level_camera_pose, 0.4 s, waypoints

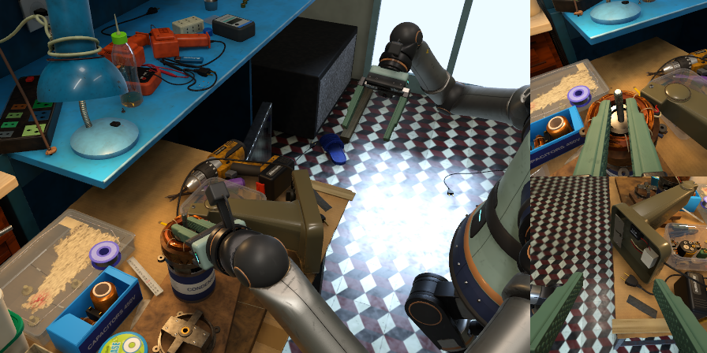R 216 546 830, -41 58 -70, -86 -1 50, 80. L -130 549 543, -55 44 71, 79 -1 62, 16. Camera 741, 0 63 78, 100 0 0
R554637458459558430414499550080 L468637386445544571579499562016

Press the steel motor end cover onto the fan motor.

L471629380446548570579499561033
